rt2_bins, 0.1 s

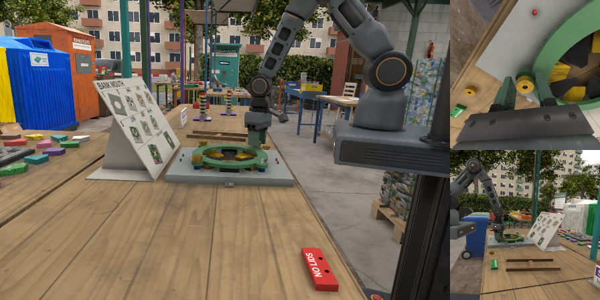R 428 27 69, 1 1 -100, 29 96 1, 38. Base. Camera 222 1007 302, 30 -92 -26, -95 -32 3

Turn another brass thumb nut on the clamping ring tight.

0 128 128 128 128 128 128 203 128 128 128
